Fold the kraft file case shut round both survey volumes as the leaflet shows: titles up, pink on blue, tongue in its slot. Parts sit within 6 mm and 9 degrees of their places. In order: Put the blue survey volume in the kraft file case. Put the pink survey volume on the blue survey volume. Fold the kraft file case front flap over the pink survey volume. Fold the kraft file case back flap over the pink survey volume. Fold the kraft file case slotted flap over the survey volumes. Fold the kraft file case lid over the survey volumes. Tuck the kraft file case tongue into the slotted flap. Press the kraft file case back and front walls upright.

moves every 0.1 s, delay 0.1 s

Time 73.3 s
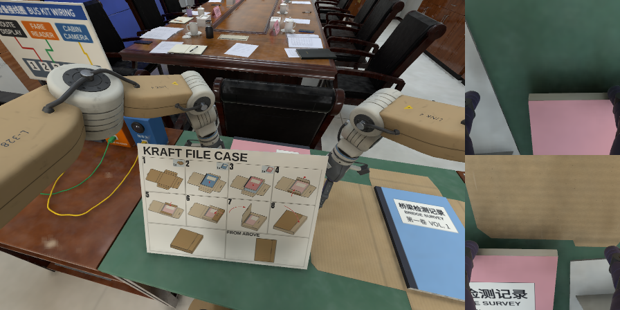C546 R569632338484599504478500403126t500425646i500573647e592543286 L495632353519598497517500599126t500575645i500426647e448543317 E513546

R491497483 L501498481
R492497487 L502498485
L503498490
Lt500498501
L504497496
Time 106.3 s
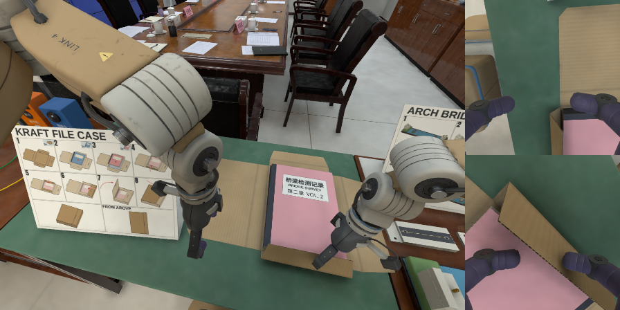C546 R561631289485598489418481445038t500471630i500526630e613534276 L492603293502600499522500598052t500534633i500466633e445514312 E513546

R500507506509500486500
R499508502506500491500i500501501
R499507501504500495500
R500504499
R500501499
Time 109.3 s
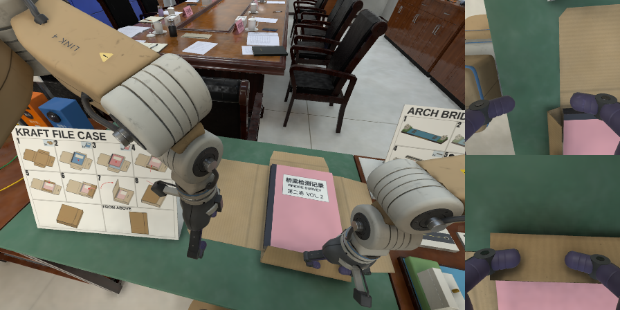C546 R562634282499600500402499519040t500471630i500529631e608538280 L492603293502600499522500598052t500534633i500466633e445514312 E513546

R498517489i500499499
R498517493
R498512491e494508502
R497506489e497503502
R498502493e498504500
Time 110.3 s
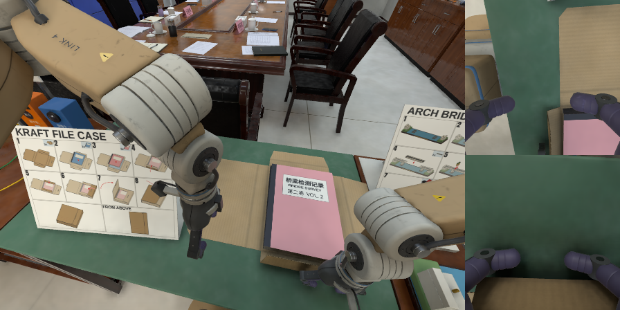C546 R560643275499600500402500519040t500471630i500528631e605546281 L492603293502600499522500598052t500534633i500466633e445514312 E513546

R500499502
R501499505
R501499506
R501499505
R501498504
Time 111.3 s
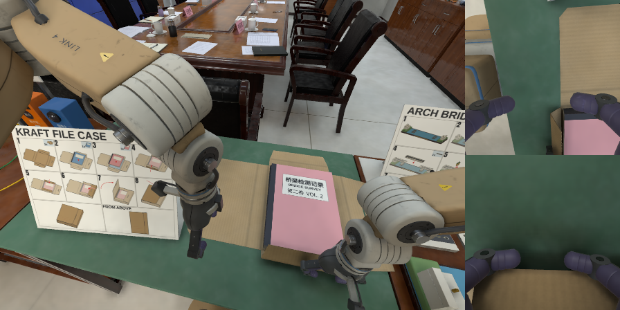C546 R561640280499600500402499519040t500471630i500528630e607543281 L492603293502600499522500598052t500534633i500466633e445514313 E513546

R503486515
R503490516
R503493517t500501500
R502497516
R501498510
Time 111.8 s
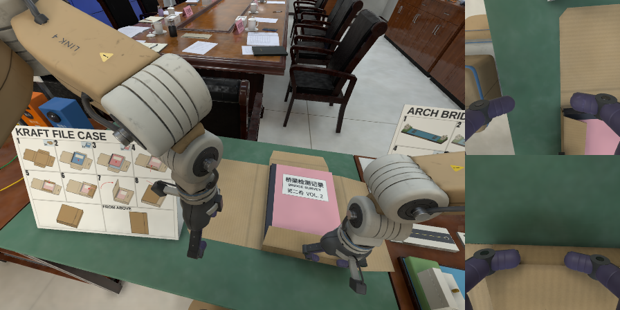C546 R563636288499600500402500519039t500472630i500528630e608539280 L492603293502600499522500598052t500534633i500466633e445514312 E513546

R500499504
Rt500500501
hold
hold
Ri500500501
hold
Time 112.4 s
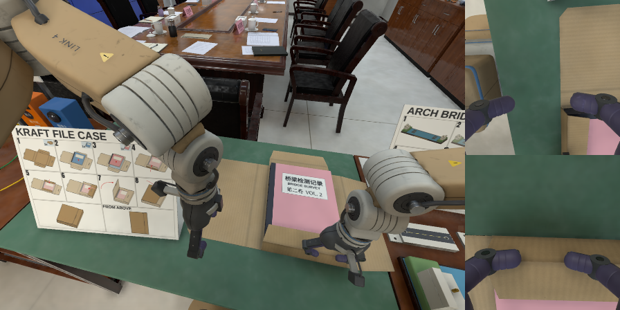C545 R563635290500600500402500519039t500472630i500528630e608538280 L492603293502600499522500598052t500534633i500466633e445514313 E513546

hold
Rt500499501
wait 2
R500500499
R499500495
R498500491i500501500
R497501487
R497501486t500499500
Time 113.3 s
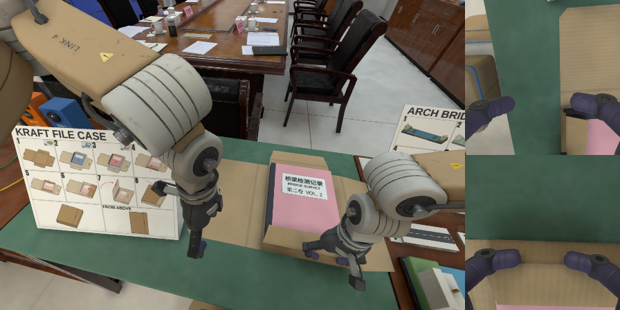C546 R563636288500600500402500519039t500472631i500528631e608539280 L492603293502600499522500598052t500534633i500466633e445514312 E513546

R497502486
R497504486e495502502
R497506488e496503502
R497504490e498504501
R498494492t500501500i500499500
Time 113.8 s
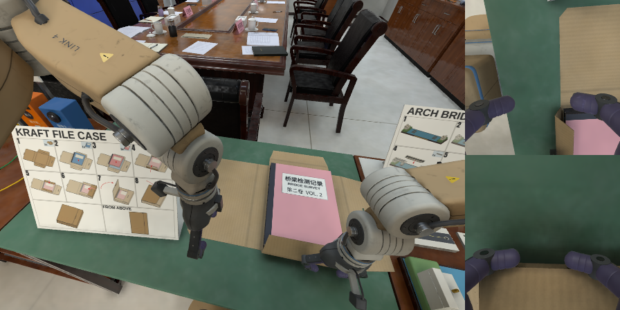C546 R562638281500600500402500519041t500471630i500528631e607540280 L492604293502600499522500598052t500534633i500466633e445514312 E513546

R499483494
R501473494
R504467493
R516464494
R529462496
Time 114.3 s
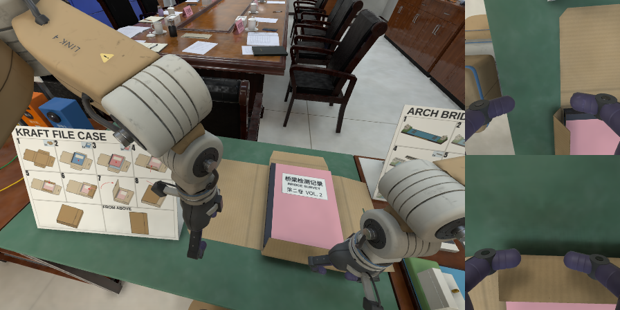C546 R563627278499600500402499519039t500472630i500528631e609534279 L492604293502600499522500598052t500534633i500466633e445514312 E513546

R538463498
R540465498e535474461
R534471498499500499500e525477466
R526477499e517478472
R514486499e507487485
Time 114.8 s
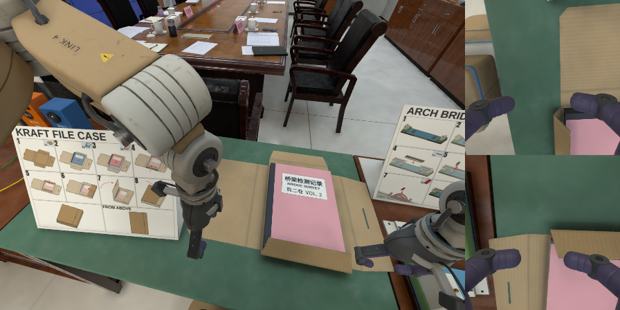C545 R580611278499600500402499519039t500472630i500527631e625520263 L492604293502600499522500598052t500534633i500466633e444514313 E513546

Re501496496
hold
hold
hold
B500500505
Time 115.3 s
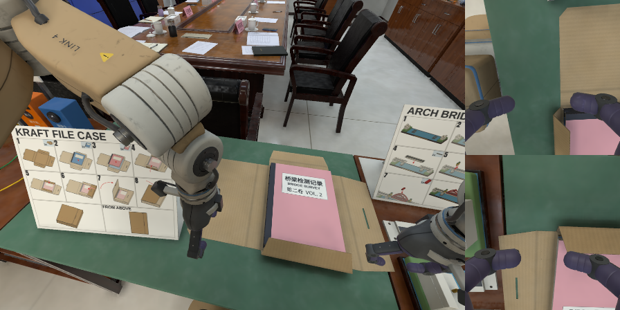C546 R583609278500600500402500519039t500472630i500527631e627517258 L492603293502600499522500598052t500534633i500466633e445514312 E513546

B500500515
B499501527
B499502539
B498503549
B498503557
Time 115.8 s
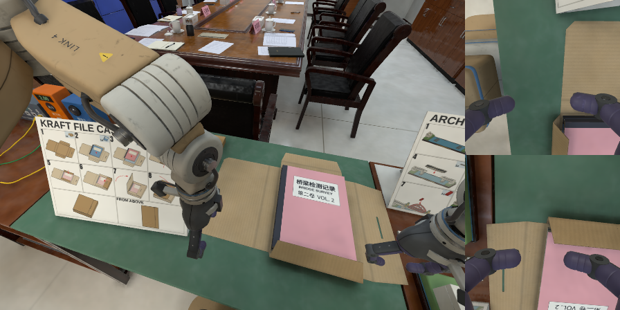C545 R583609278500600499402500519039t500472630i500527631e628517257 L492603293502600499522500598052t500534633i500466633e446514314 E513546

B498503566
B498503574
B498504579
B497504583
B497504584
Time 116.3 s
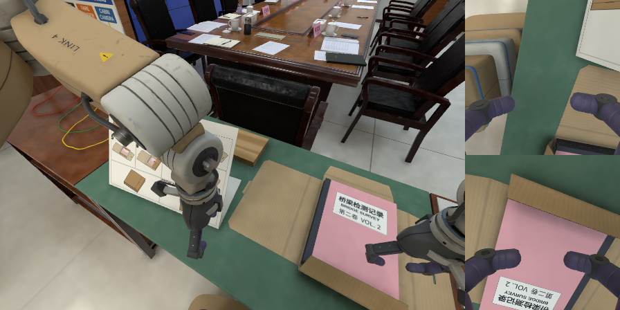C546 R583609278500600499402500519039t500472630i500527631e628517255 L492603293502600499522500598052t500534633i500466633e447514314 E513546

B497504584
B498504583
B498504578
B498503575
B498503568
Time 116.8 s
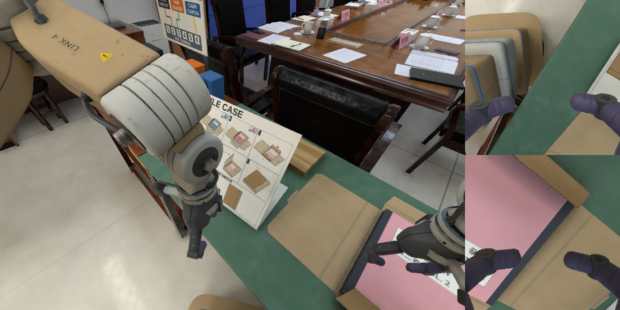C546 R583609278500600499402500519039t500472630i500527631e628517255 L492603293502600499522500598052t500534633i500466633e447514314 E513546

B498503561
B498503550
B499502540
B499501530
B499501519
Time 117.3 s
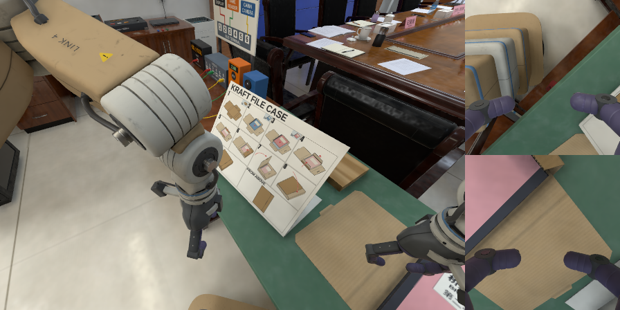C545 R583609278500600499402500519039t500472630i500527631e628517257 L492603293502600499522500598052t500534633i500466633e446514313 E513546

hold
hold
hold
B500500500
E488501
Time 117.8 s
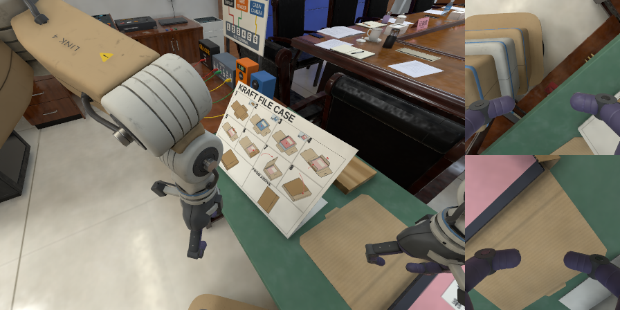C546 R583609278500600499402500519039t500472630i500527631e627517259 L492603293502600499522500598052t500534633i500466633e445514313 E513546

E462503
E427506
E398508
E386509
E396509
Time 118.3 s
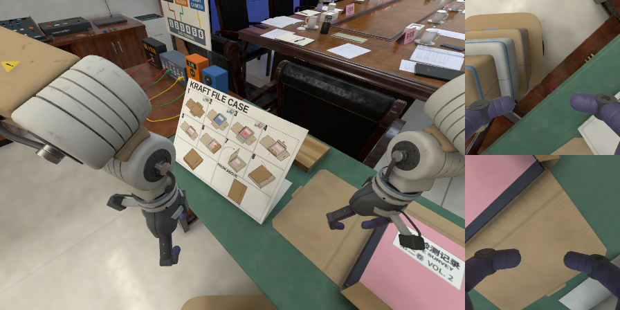C547 R566608298500600500400500490039t500472630i500527631e614516293 L474603287502600500493500600052t500534633i500466633e423513292 E496547

E423506
hold
hold
hold
hold
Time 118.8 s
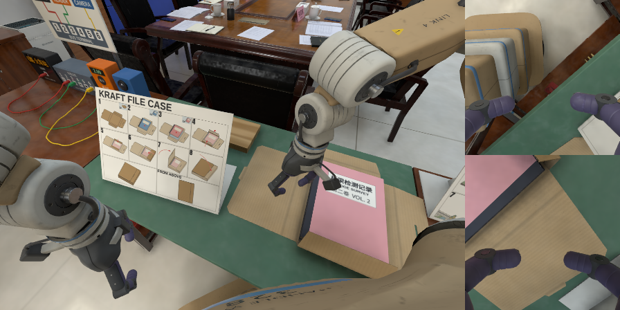C548 R541608315500600500409500459039t500472630i500527631e588516324 L458602274502600500462500592052t500534633i500466633e408513263 E477549

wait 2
R502499500
R516501511
R533503524500501501500
R550504536499501502500
R559506542499501503500
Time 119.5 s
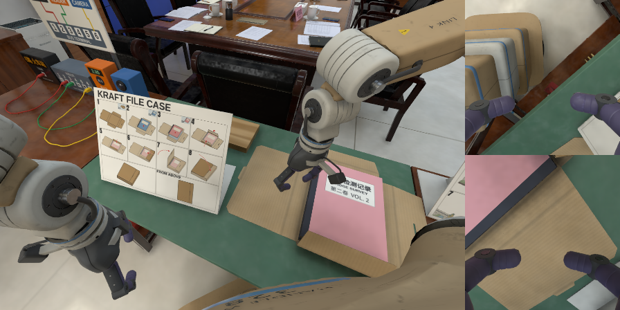C548 R547609320500600499409499459039t500472630i500527631e596519323 L458603274502600501461500592052t500534633i500466633e408513263 E477549

R564507545500502502500e547520473
R564507546500502502500e533515477
R564506547500501502500
R564506547500501502500
R564507546500502501500
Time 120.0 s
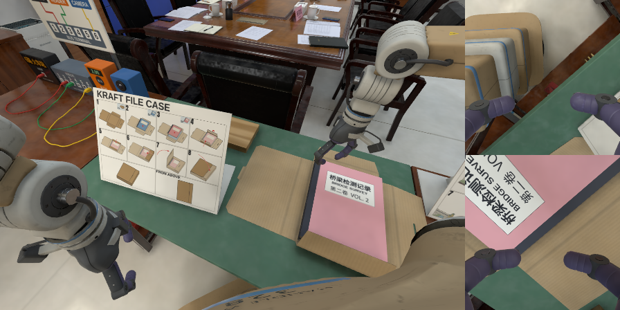C548 R578612343493600496408493461039t500472630i500527631e619528310 L457602274502600501461500592052t500534633i500466633e407513262 E477549

R563509547501502501500
R555518543501501500500
R547529541501501500500e459515534
R531540532e456530533
R516547522e460546524
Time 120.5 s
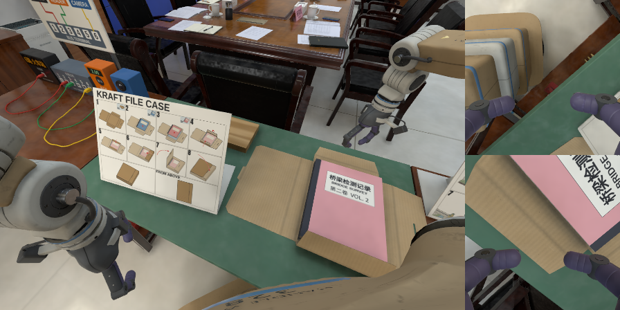C548 R607622366489599494407488464039t500472630i500527631e609533318 L457602274502600501461500592052t500534633i500466633e407513262 E477549

R505544510e470547514
R500532503e481535506
R498518500e491519502
R498509499e495511500
R498503499e496506500
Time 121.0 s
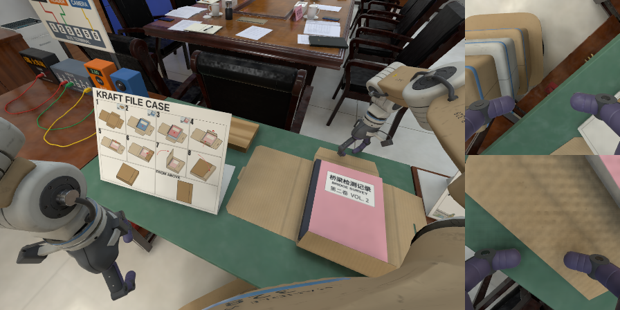C548 R612640372490599495407489464039t500472630i500527631e597550325 L457602274502600501461500592052t500534633i500466633e407513262 E477549

Re497504500
hold
hold
R498498494t500499500
R497498491
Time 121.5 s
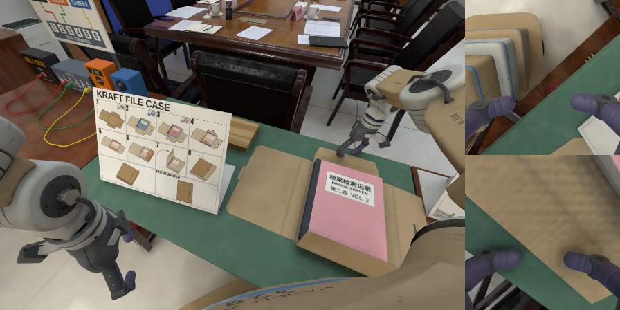C548 R612642372490599496407489464039t500472630i500527631e597551325 L457602274502600500461500592052t500534633i500466633e407513262 E477549

R497498491
R497498492
R497498494
R498498494500500500500t500501500
R498496495
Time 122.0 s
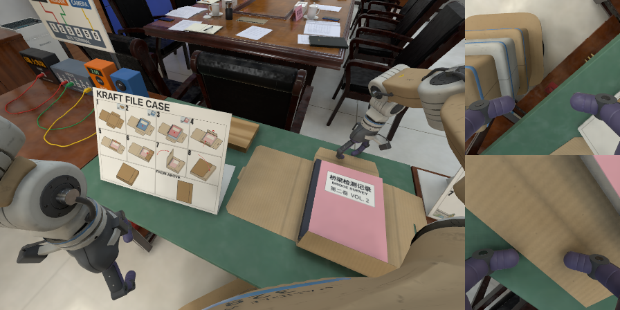C548 R611642370491599496407490464041t500470630i500527631e601548323 L457602274502600500461500592052t500534633i500466633e407513262 E477549

R499495495t500503500
R499494496t500503499
R498495496t500504499
R498496496
R499497497
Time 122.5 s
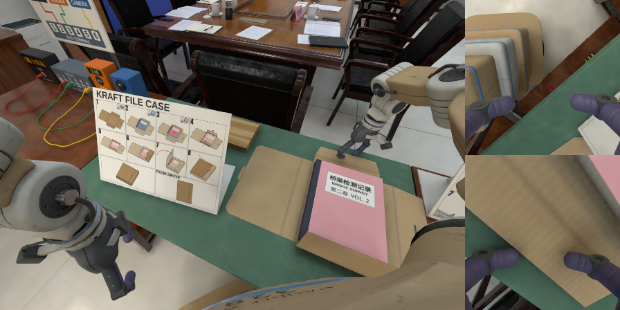C548 R611640370491599496408490463041t500470631i500527631e603547322 L457602274502600500461500592052t500534633i500466633e407513262 E477549

R500498500t500504499
R501498503
R501500503t500503499
R500501501t500499500
R499502498t500498500
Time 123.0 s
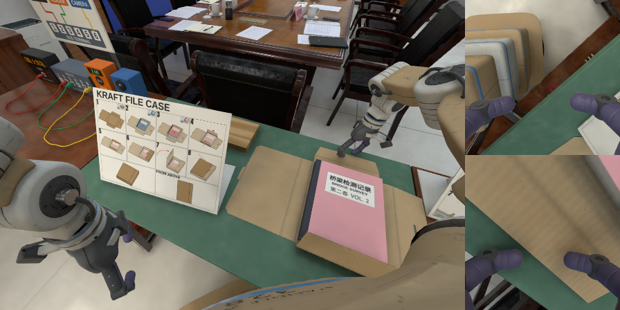C548 R611640371490599496407489464037t500474630i500527631e599549324 L457602274502600501461500592052t500534633i500466633e407513262 E477549

R499502497
R498500494
R497499492
R496498491
R497497492
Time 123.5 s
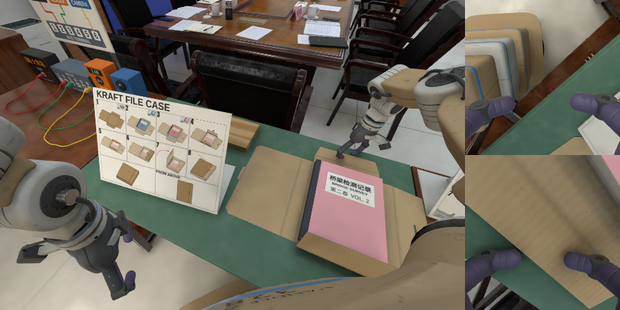C548 R611642370490599496407490464038t500472630i500527631e601549323 L457602274502600500461500592052t500534633i500466633e407513262 E477549

R498497494
R498498494
R498497495501500497500t500501500
R498494495502500494500
R498490496503500492500t500502500
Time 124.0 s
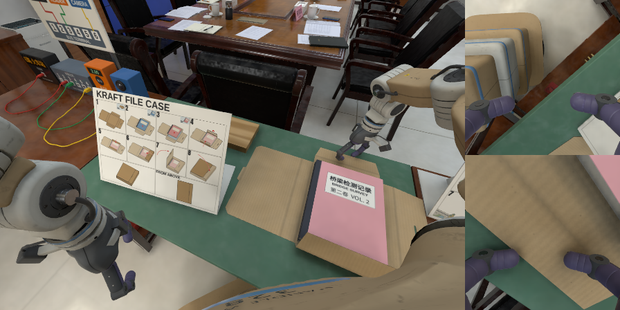C548 R610641368492600497407491463040t500470630i500527631e605547321 L457602274502600500461500592052t500534633i500466633e407513262 E477549

R498488495503501491500
R497485494504501488500
R496483492505500486500t500503499
R495482490506500484500
R494482488507500483500
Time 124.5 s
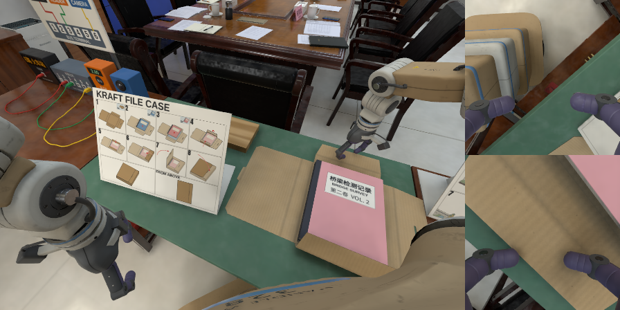C548 R610636367510599504408511464041t500470631i500527631e611541317 L457602274502600500461500592052t500534633i500466633e407513262 E477549

R493484486506500483500t500504499
R493486486506500484500t500504498
R494489486505500485500
R494491487505500487500
R496494491503501492500
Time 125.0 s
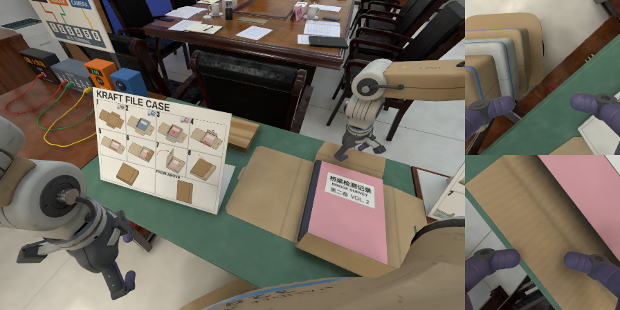C548 R608629362537591515415540466039t500472630i500527631e611538317 L457602274502600500461500592052t500534633i500466633e407513262 E477549

hold
hold
hold
R502503501502500494500
R504507504504500490500
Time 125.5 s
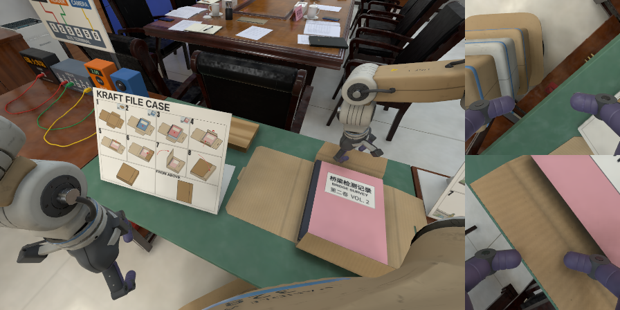C548 R607628360544588517418547468038t500472630i500527631e609538319 L457602274502600500461500592052t500534633i500466633e407513262 E477549

R504508506502501494500
R503507505500501501500
R503507504499500504500t500502500i500501500
R503507503
R501507501501500499500
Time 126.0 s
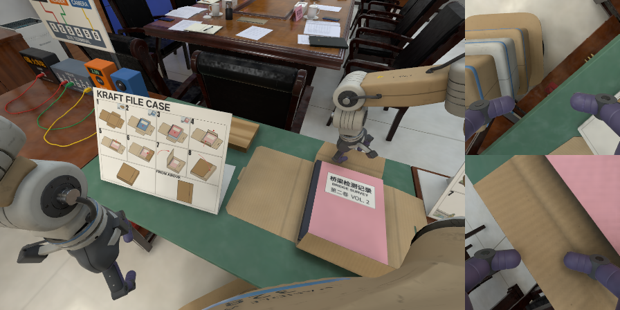C548 R609631364549585519420552469039t500472630i500527630e606541321 L457602274502600501461500592052t500534633i500466633e407513262 E477549

R500505498502501496500
R499504497503501494500
R499502496503501494500
hold
R500500497
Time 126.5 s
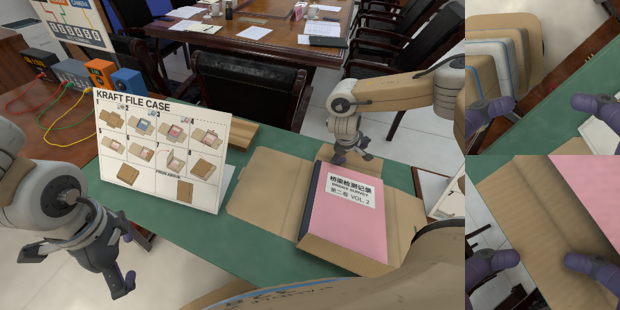C548 R610634364554582521424557471039t500471630i500527630e602543323 L457602274502600500461500592052t500534633i500466633e407513262 E477549

Ri500502502
hold
hold
hold
hold
